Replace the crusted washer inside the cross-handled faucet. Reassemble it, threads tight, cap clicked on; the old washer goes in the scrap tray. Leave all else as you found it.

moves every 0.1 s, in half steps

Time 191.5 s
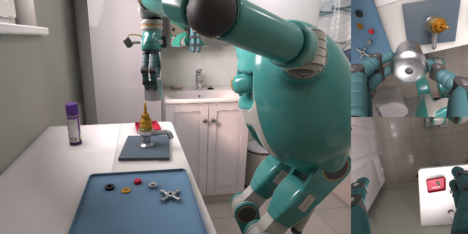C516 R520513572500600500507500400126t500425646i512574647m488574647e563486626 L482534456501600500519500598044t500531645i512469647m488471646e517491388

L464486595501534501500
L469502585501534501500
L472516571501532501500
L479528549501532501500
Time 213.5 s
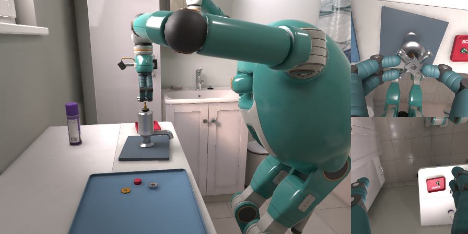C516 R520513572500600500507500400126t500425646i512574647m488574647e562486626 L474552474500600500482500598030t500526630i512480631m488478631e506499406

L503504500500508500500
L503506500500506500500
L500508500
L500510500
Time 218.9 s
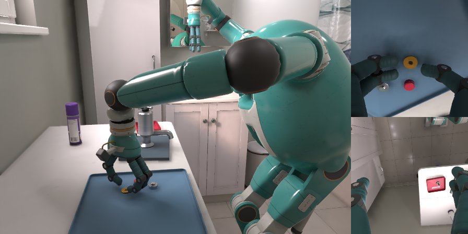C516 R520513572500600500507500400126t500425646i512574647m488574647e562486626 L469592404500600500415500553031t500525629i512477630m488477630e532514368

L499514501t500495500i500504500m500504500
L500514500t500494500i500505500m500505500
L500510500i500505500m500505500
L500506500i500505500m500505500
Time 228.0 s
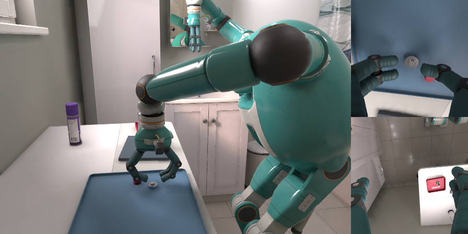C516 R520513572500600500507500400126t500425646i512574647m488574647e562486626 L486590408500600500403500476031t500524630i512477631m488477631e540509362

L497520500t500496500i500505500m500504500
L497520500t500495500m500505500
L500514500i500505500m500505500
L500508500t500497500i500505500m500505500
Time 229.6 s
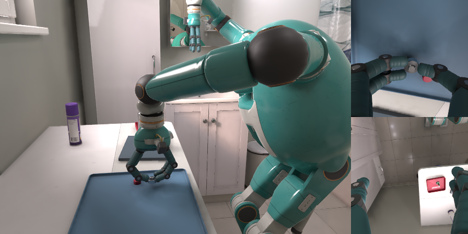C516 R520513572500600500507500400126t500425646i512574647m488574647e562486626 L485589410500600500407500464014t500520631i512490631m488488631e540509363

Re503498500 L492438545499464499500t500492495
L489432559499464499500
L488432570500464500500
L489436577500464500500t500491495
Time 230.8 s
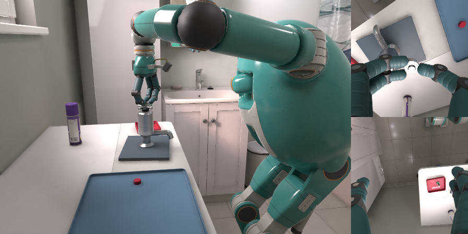C516 R520513572500600500507500400126t500425646i512574647m488574647e563486626 L477551460500600500463500407014t500520631i512490631m488488631e511496394

L488480573500464500500e474478564
L488492562500464500500e479486557
L492504545501464501500t500489494
L496516528501464501500
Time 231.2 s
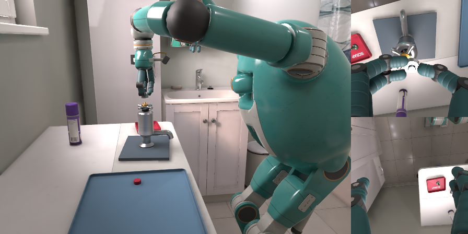C516 R520513572500600500507500400126t500425646i512574647m488574647e563486626 L474549474500600500490500401014t500520630i512490631m488488631e506494407

L498516513500466500500
L498514504501468499500
L499506501503480500500
L500502500500492500500
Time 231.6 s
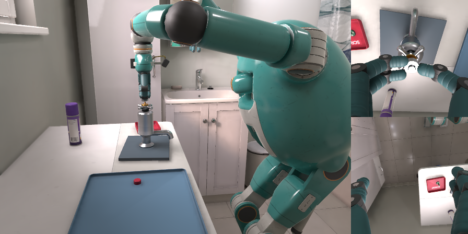C516 R520513572500600500507500400126t500425646i512574647m488574647e563486626 L474551476500600500512500401014t500520630i512490631m488488631e506495408

hold
hold
hold
L499502499
L499504499
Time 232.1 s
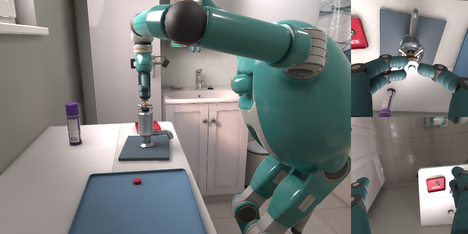C516 R520513572500600500507500400126t500425646i512574647m488574647e563486626 L474551476500600500512500401014t500520630i512490631m488488631e506495408

L500506500
L500506500
L500508500
L500508500
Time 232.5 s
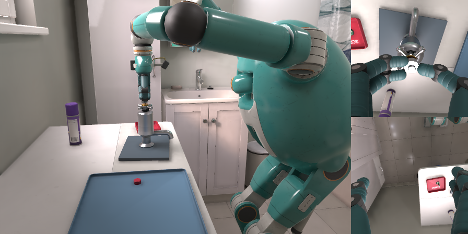C516 R520513572500600500507500400126t500425646i512574647m488574647e563486626 L474553476500600500512500401014t500520630i512490631m488488631e506495408

L500510500
L500508500
L500500500
hold
hold
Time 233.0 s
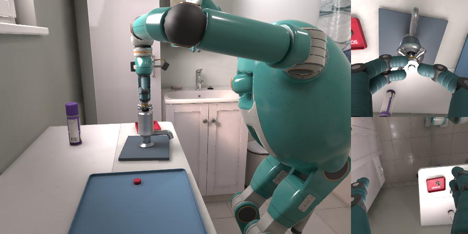C516 R520513572500600500507500400126t500425646i512574647m488574647e563486626 L474554476500600500512500401014t500520630i512490631m488488631e505496408

hold
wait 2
L500500500500506500500
L500500500500546500500
L500500500500588500500
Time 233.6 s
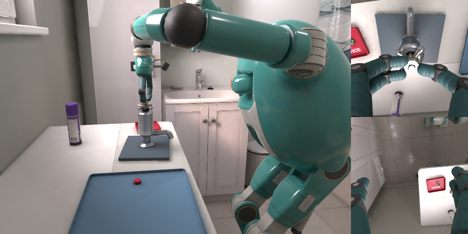C516 R520513572500600500507500400126t500425646i512574647m488574647e563486626 L474554476500600500498500400014t500520630i512490631m488488631e505496408

L500500500500606500500
L499500501501610501500
L499500501501610501500
L497500500500612500500
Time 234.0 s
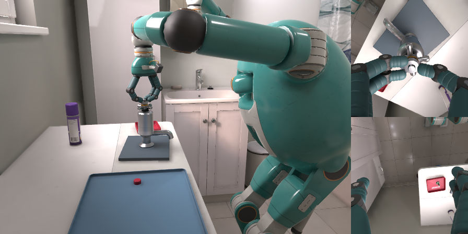C516 R520513572500600500507500400126t500425646i512574647m488574647e563486626 L474554475500600500419500442014t500520630i512490631m488488631e505499408

L499500501500610500500
L497500503500610500500
L497500503500610500500
L499500501500612500500e500502500
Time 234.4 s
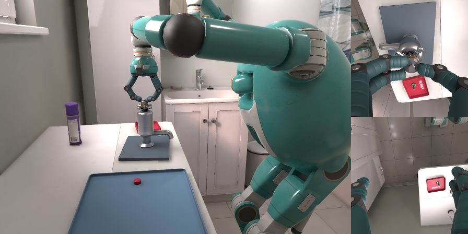C516 R520513572500600500507500400126t500425646i512574647m488574647e563486626 L474554475501600500402501521014t500520631i512490631m488488631e505501408

L498500504501610501500
L498500504501610501500
L500500506501612501500
L500502506500610500500
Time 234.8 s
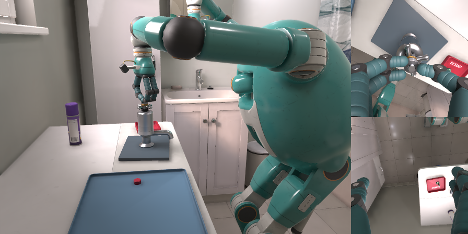C516 R520513572500600500507500400126t500425646i512574647m488574647e563486626 L474554475500600500450500587014t500520631i512490631m488488631e505502408

L501502504500612500500
L501502504501612501500
L501502504501612501500
L501502504500610500500
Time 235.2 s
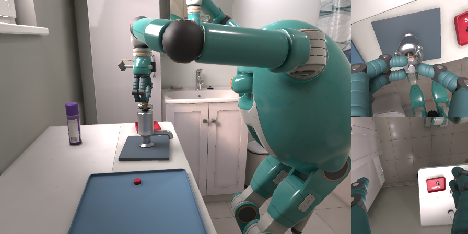C516 R520513572500600500507500400126t500425646i512574647m488574647e563486626 L474554475500600500531500595014t500520631i512490631m488488631e504504408

L501502504500610500500
L503502503500612500500e500498500
L503502503500612500500
L504502502500610500500
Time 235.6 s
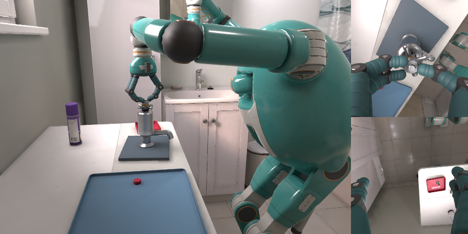C516 R520513572500600500507500400126t500425646i512574647m488574647e563486626 L474554476500600500592500540014t500520630i512490631m488488631e504504408

L503502500500610500500
L501502501500610500500
L503502500500610500500
L501502499500608500500t500492495i500506497m500507496
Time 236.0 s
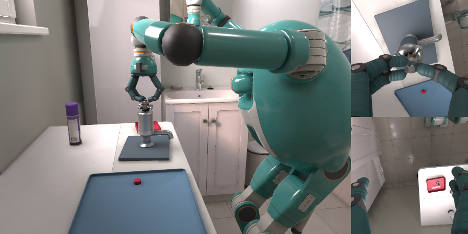C516 R520513572500600500507500400126t500425646i512574647m488574647e563486626 L474554476500600500591500460014t500520630i512490631m488488631e504506409

L501502499500600500500t500497499i500502499m500503499
L500502500500586500500t500501500i500499500m500499500
L500502500500560500500t500502500i500498500m500498500
Lt500504500i500496500m500496500
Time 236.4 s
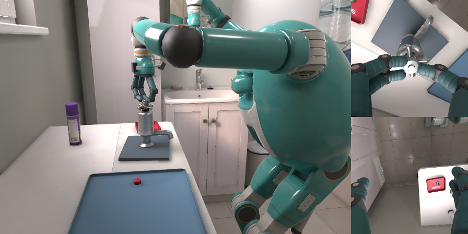C516 R520513572500600500507500400126t500425646i512574647m488574647e563486626 L474554476500600500557500418016t500521630i512489631m488487631e504507408

L499500499500468500500t500505500i500495500m500495500
L500500500500416500500t500505500i500489500m500492500
L500500500500394500500t500501499i500491499
L500500500501390499500t500499499i500494499e501490499
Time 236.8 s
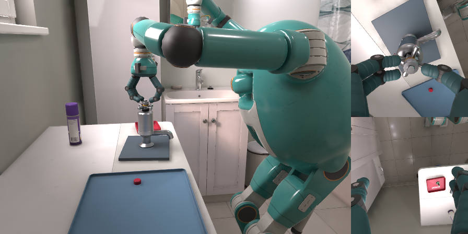C516 R520513572500600500507500400126t500425646i512574647m488574647e563486626 L474554476500600500594500466029t500525630i512479631m488479631e504507408

L500500500501388499500
L500500500500390500500
L500502500500390500500t500499500
L499500501500390500500
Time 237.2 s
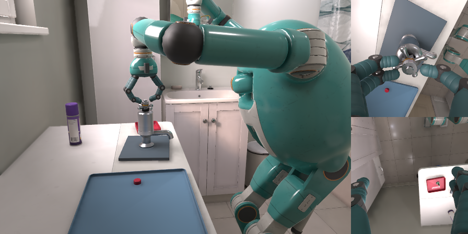C516 R520513572500600500507500400126t500425646i512574647m488574647e563486626 L474554476500600500588500547028t500524629i512478631m488478631e504505408

L500500500500390500500
L500500500500388500500
L500500500500388500500
L500500500500390500500
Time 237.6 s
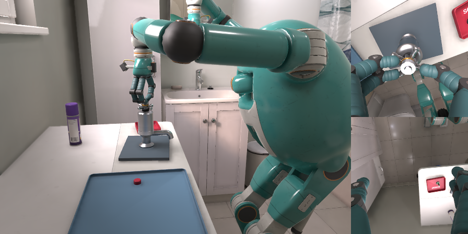C516 R520513572500600500507500400126t500425646i512574647m488574647e563486626 L474554476500600500524500597028t500523629i512478631m488478631e504504408

L500500500500390500500
L500500500500390500500e501488499
L500500500500390500500
L500500500501390499500
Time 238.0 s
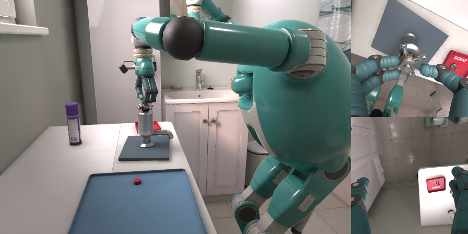C516 R520513572500600500507500400126t500425646i512574647m488574647e563486626 L474554476500600500444500583028t500523629i512478631m488478631e505503408

L500500500501390499500
L500502500499390499500
L500502500499390499500
L500500500500390500500
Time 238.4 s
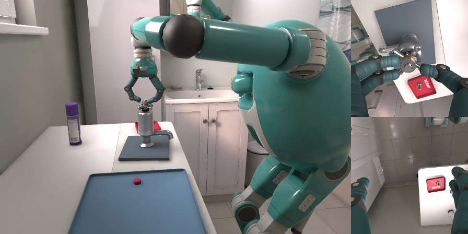C516 R520513572500600500507500400126t500425646i512574647m488574647e563486626 L474555476500600500401500514028t500523629i512478631m488478631e505502408

L500500500500390500500
L500500500500390500500
L500500500500390500500e501486501
L500500500501390499500
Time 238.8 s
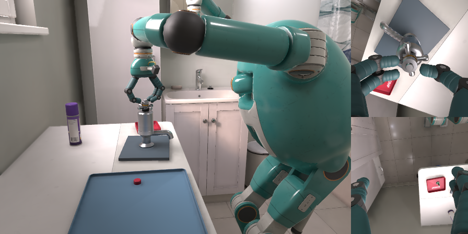C516 R520513572500600500507500400126t500425646i512574647m488574647e563486626 L474555476500600500417500444028t500523629i512478631m488478631e505500408

L501500499501390499500
L500502497500392500500
L501500499500402500500
L500500500500414500500t500496500i500504500m500505499
